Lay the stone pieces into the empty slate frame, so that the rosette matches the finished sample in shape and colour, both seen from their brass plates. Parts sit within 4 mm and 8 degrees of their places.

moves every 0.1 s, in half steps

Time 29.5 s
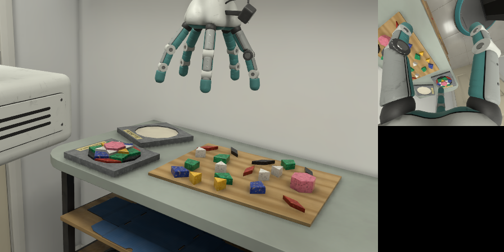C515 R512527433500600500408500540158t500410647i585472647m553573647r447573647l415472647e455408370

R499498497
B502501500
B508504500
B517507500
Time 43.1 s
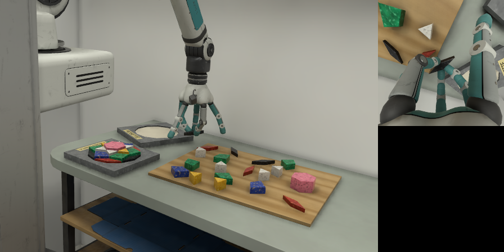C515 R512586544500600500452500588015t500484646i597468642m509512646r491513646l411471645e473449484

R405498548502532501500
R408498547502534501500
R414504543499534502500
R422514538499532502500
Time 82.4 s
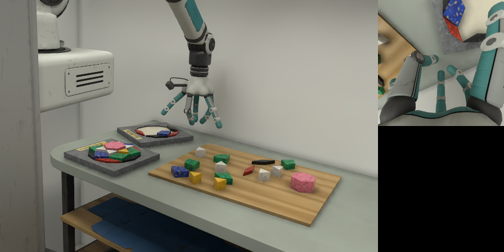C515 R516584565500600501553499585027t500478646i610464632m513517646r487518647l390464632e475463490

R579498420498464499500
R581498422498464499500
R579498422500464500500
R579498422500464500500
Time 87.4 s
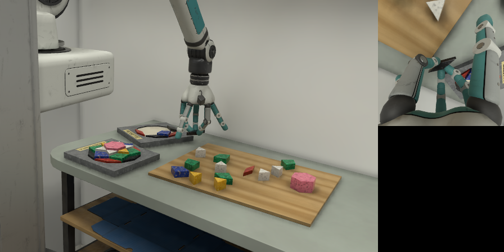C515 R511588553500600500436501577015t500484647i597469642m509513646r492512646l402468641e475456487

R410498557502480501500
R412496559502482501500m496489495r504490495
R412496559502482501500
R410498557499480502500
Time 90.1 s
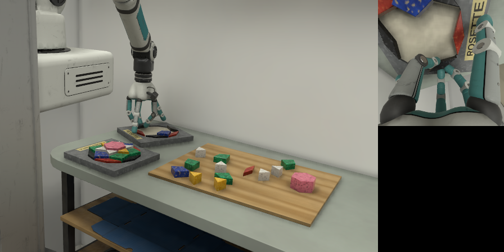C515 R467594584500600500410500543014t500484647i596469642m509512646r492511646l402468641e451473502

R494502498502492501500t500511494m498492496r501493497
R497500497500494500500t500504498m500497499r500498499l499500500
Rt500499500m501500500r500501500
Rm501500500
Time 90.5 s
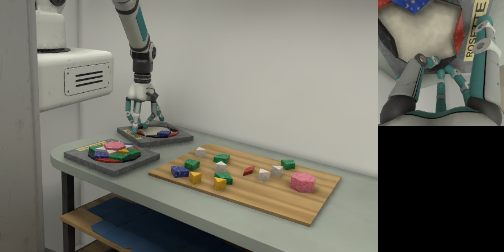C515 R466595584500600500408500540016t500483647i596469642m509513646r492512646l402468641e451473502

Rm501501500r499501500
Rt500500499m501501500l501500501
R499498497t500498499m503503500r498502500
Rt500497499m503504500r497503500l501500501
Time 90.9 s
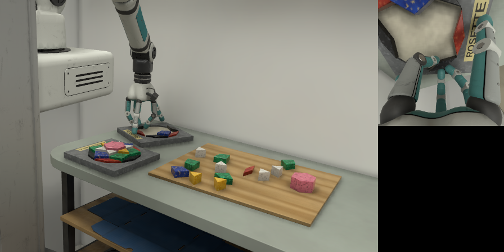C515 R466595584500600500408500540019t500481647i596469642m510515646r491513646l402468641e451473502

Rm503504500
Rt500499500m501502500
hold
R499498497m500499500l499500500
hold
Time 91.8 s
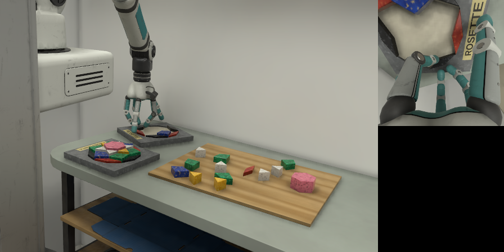C515 R466592584500600500408500540024t500479646i597469642m512516646r489515646l401468641e450472501

R522448477i509497493l491497493
R541446456500502500500i513496490l491497492
R561462438i511496491m501501501r499502501l492497494
R573484426500502500500i508497493l494498495
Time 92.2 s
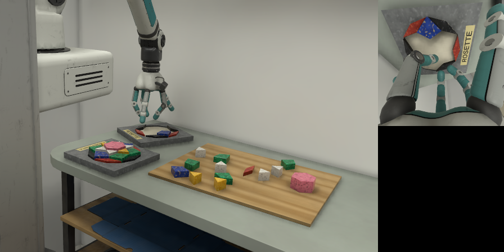C515 R476584574500600500409500541029t500477646i608465633m513518646r487518646l396466637e454459497

R579496422i505498496
R579496422500502500500l496499497
R578498419
R578498419498502499500l496499497
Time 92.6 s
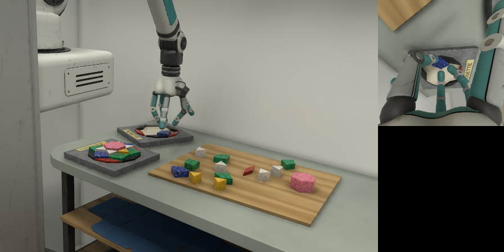C515 R493584557500600501409500542030t500477646i613463629m514518647r487519647l392465634e464450489

R577498421l496499496
R577498421500502500500l496499496
R578500419i500500499
R579498422500502500500l498499498
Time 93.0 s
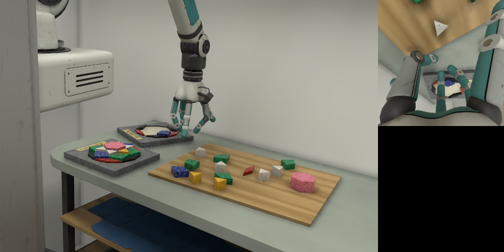C515 R508584542500600501410500543030t500477646i612464630m514518647r487519647l392465633e473445482

R579498422498502499500i501500499l495498496
R577498421498502499500i504499496
R575498420i504499496l496499496
R577498421500502500500
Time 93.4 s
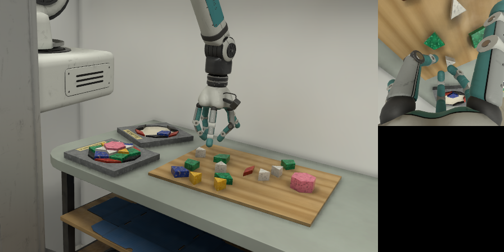C515 R527583523500600500410499544030t500477646i611464631m514518647r487519647l388464630e482443474

R577498421i503499497l499500499
R576498423
R573500426499502497500
R564502431
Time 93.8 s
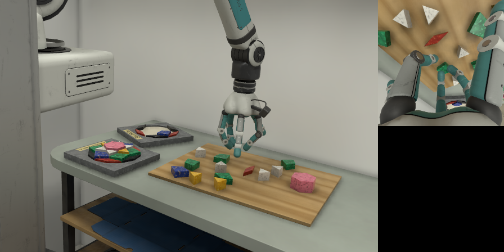C515 R544584506500600500411500546030t500477646i611464631m514518647r487519647l388464629e491443465

R549504448500502500500
R533504466500502500500
R516502483
hold
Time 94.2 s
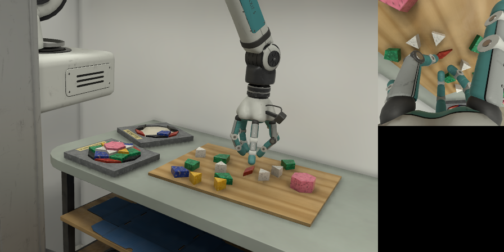C515 R550585500500600500411500546030t500477646i611464631m514518647r487519647l388464629e496445461

hold
hold
hold
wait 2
R497498501
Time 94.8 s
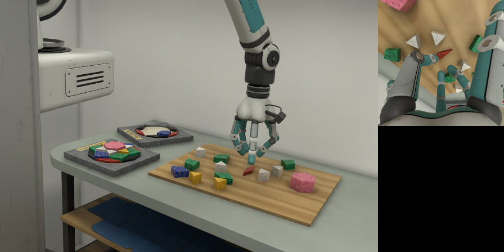C515 R550585500500600500411500546030t500477646i611464631m514518647r487519647l388464629e496445461

hold
hold
hold
R499522497
R499546497
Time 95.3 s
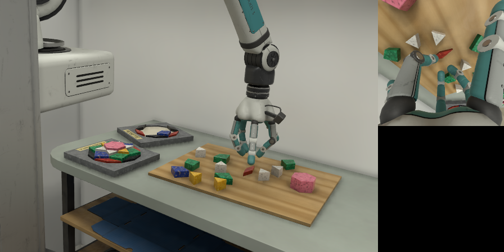C515 R550585500500600500411500546030t500477646i612464630m514518647r487519647l388464629e496446461

R498552499
R498544499t500501500i501499499m498498500r501498500
R499530497t500504500m497496500r503495500
R499516497m497495500
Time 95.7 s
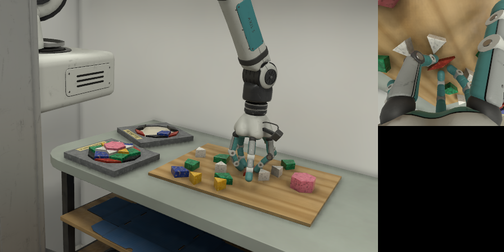C515 R550597500500600500411500546027t500478646i612463630m512517647r487517647l388464629e499453463

Rt500505500i501500499m496495499r503495499
R498500499t500505500m496495499r504495499
Rm496496500r503496500
Rt500501500m499499500r501500500
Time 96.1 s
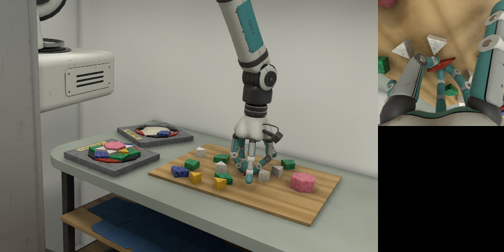C515 R550597500500600500411500546017t500482647i611464631m510513647r491513647l388464629e499454464

Rt500505497i501500499m497496497r502497497l501500501
Rt500510494i498501502m495492494r505493495l505502504
Rt500514492i495502504m493490493r507490493l506502505
Ri493502506r506491494l506502505
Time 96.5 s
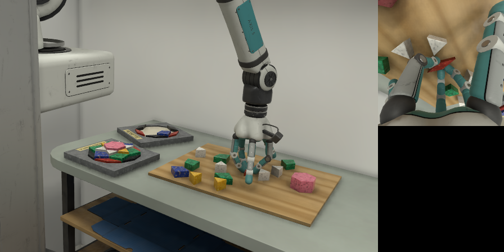C515 R550598500500600500411500546015t500484646i609465633m509512646r491512646l391465632e499454464

R498488499500504500500i493502505l506502505
R498472499500508500500i494502505l506502505
R490456509500514500500i495502504l506502504
R474444528500518500500i495502504l506502504
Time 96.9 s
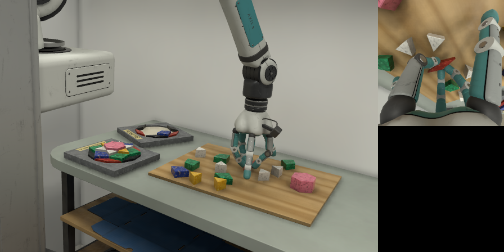C515 R549592501500600500414500552015t500484646i601467639m509512646r492512646l398467638e497450463

R455452553500520500500i498501501m494490494r505491495l507502504
R441474573500520500500l507502504
R432492583500520500500l507502504
R432498585500520500500i503499498l506502503
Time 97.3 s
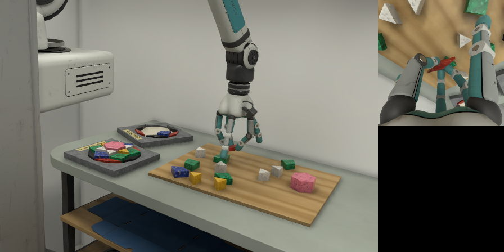C515 R537586516500600500423500564015t500484646i596469643m509512646r492512646l406469642e489446470

R432498583500520500500l505502503
R432498583502520501500
R434498585502520501500
R434498585502520501500
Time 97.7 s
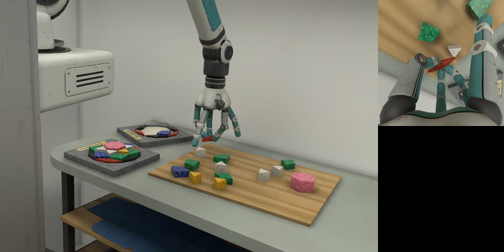C515 R523586535500600500434500575015t500484646i598469642m509512646r492512646l410471645e481449479

R432498583500520500500
R432498583500520500500
R432498583502520501500
R434498584502520501500
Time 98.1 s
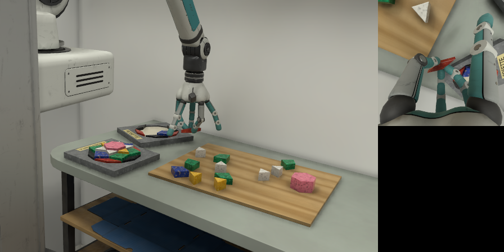C515 R510586551501600499445501583015t500484646i598469641m509512646r492512646l411471645e472454488

R434498584502520501500
R434498584502520501500
R434498584502522501500r504490495
R434498584500522500500
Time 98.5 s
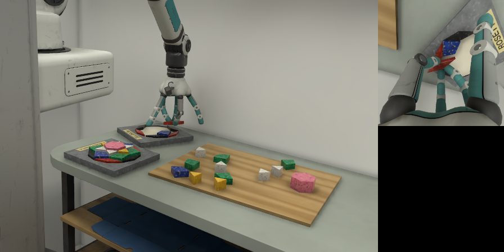C515 R493586573500600500461500592015t500484646i598469641m509512646r491512646l411471645e464463495

R436502580500520500500
R441508573502520501500
R454518555502518501500
R474526533502514501500
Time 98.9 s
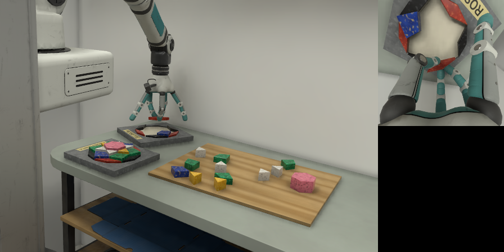C515 R480589589501600499475501597015t500484646i598469641m509512646r491512646l411471645e457479501

R490522513502510501500
R497508501
hold
hold
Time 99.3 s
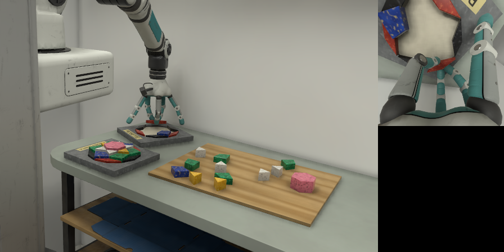C515 R479592591500600500480500598015t500484646i598469641m509512646r491512646l411471645e456484502

hold
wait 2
R504498495
hold
hold
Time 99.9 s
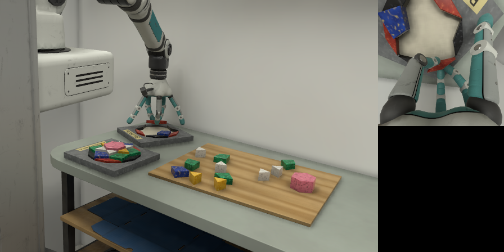C515 R479592591500600500479500598015t500484646i598469641m509512646r491512646l411471645e456483502

hold
R501500496500508500500
R503500497500516500500
R503502497500520500500m495490494r505490494
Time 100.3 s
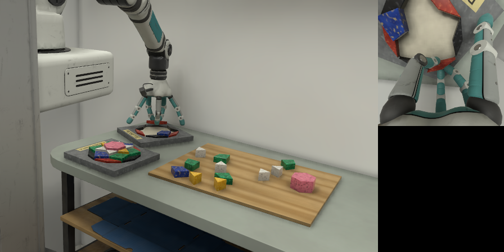C515 R479592591500600500485500599015t500484646i598469641m509512646r491512646l411471645e456484502

R501502496502518501500
R501506496502510501500
R501510496500502500500
R501508503500490500500
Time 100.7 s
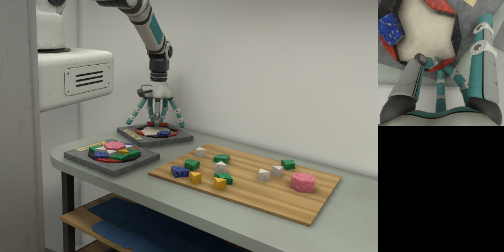C515 R480594591500600500494500600015t500484646i598469641m509512646r491512646l411471645e457485502

R501502509500482500500t500510495i501499499m497492496r503492496
R500500504500486500500t500503499m499497499r501497499
R501500498t500499500i501500500m500501500r500501500
Rm500501500
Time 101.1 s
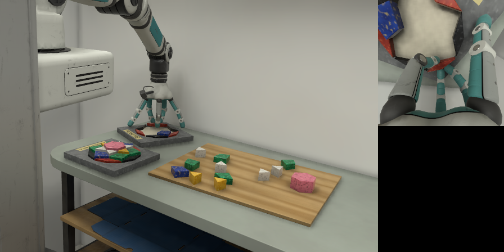C515 R480595592500600500485500599016t500482647i596469642m509512646r491512646l411471645e456489502

Rt500500499m501501500r499501500
Rt500500499m501501500r499501500
Rt500498499i499500501m502503500r498503500
Rt500497499m503504500r497504500
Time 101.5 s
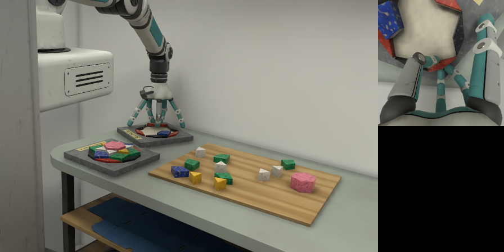C515 R480595592500600500485500599019t500480646i598469641m510513646r490513646l411471645e457489502

R501496498i499500501m503504500
R501482496500498500500t500499500i501500500r498502500
R503462493500496500500t500499500i506498496m502503500r498502500l492497496
R513444477500494500500t500495500i510497492m503505500r496505500l487496492
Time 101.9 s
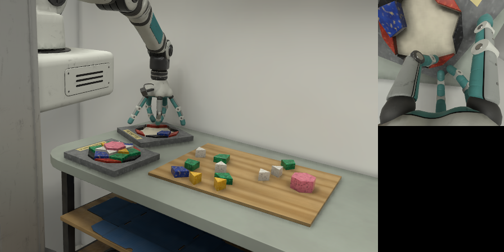C515 R480591592500600500483500599026t500478646i598468641m512517646r488517646l409471645e457485502

R529438455500492500500t500492501i511496492m505507501r495508501l487496492
R546452432500490500500t500491501i510496492m506508501r494508501l487496491
R559476416500490500500i507497494l489496491
R564492411500492500500i504498496l491497492
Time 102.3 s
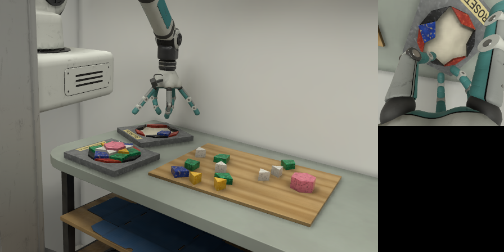C515 R489582579500600500476500597045t500469647i611464631m518525647r482525647l393466635e461465497

R564496411500492500500l494498495
R564498409499492502500i502500498
R564498409497490501500i503499497
R564498409498490499500
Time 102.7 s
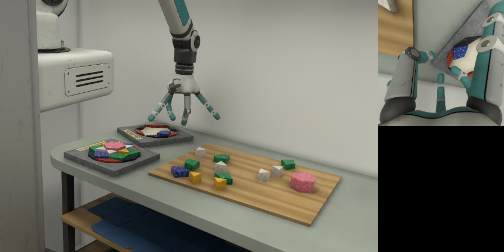C515 R501582562500600501471499596048t500468647i610464632m519526647r481526647l387464629e469454489

R564498409500492500500
R564498409500492500500i503499497
R562498410498492499500
R562498410498490499500
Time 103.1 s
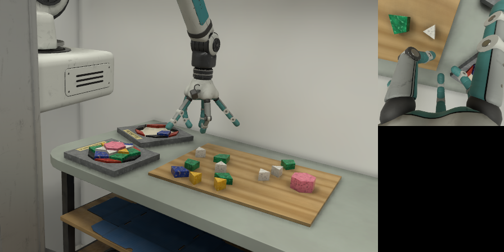C515 R517582541500600500464500593048t500468647i611464631m519526647r481526647l387464629e477447480

R564498411500490500500
R559498416500492500500
R554500425498492499500
R541504441499492497500
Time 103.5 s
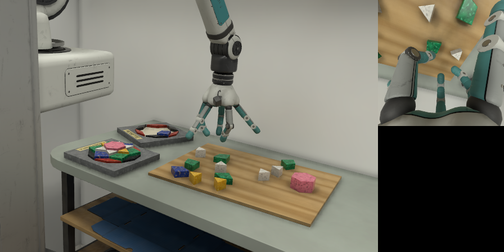C515 R530582523499600500457500590048t500468647i611464631m519526647r481526647l387464629e484443472

R525506460
R512502481500498500500
hold
hold
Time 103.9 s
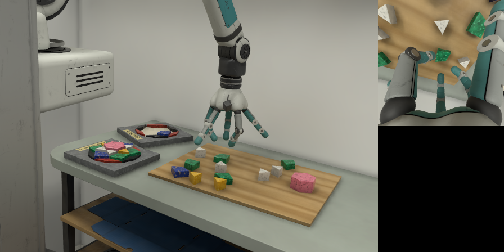C515 R534583517500600500455500589048t500468647i611464631m519526647r481526647l387464629e487443469

hold
hold
hold
R496500499
hold
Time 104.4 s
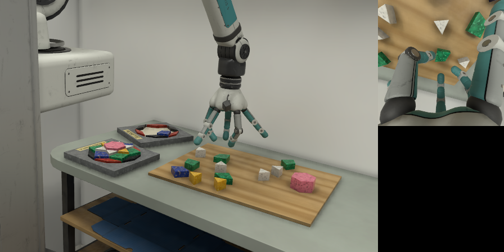C515 R533583518500600500455500589048t500468647i611464631m519526647r481526647l387464629e487443470

hold
hold
R499520497
R499544497
R500552500
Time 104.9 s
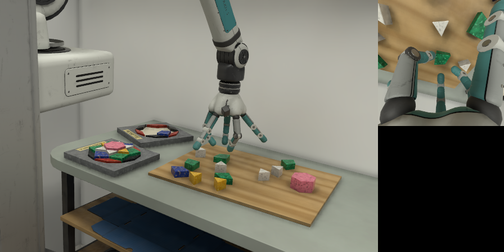C515 R533587517500600500455500589048t500468647i611464631m519526647r481526647l387464629e488447471

R500544500t500502500i502500498m498498500r502498500
R499530497t500506500m497495500r504495500
R499514497m497495500
R499504497t500506500m496495500r504495500
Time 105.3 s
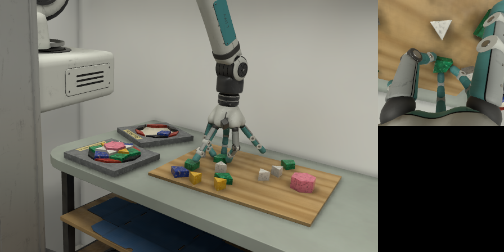C515 R533595518500600500455500589040t500473647i610464632m517523647r484522647l387464629e490452473

Rt500506500m496495500r504495500
Rt500503499m498498499r502497499
Rt500507496i501499499m496494496r504494496l502500501
Rt500512493i498500502m493491494r507490494l505501504
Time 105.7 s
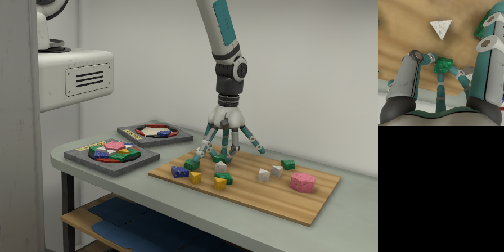C515 R533596518500600500455500589036t500474647i610464632m516521647r485521647l389464631e490452473

Rt500514493i495502504m492490494r508489494l506502505
Ri493502506m493490495r507490495l506502505
R499482497i494502505r507492495l506502505
R496464500i494502505m493488494r505495497l506502505
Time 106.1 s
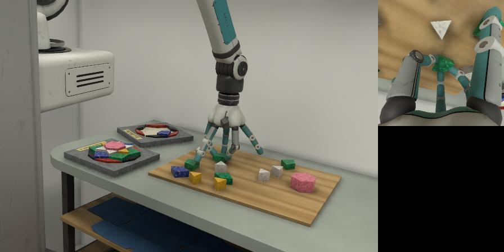C515 R533593518500600500455500589031t500477645i604466637m515521647r487517645l396466636e490451473

R481450514500508500500t500507497m495491496r503498498l506502504
R463448528500516500500l506502504
R441462545500524500500t500509496m494490495r504497498l506502504
R425482558500530500500t500510495m493489494r505496497l507502504
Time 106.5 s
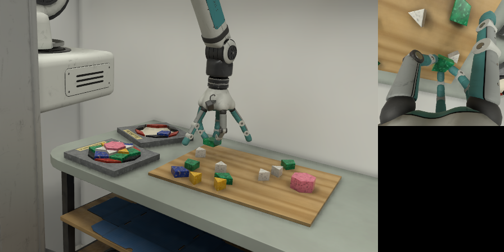C515 R524585525500600500468500595031t500477646i600468640m515521647r487517645l402468641e483444474

R418494564500532500500t500511495m493488494r506495497
R416498564500532500500
R417498562500532500500l503501502
R419498562502532501500
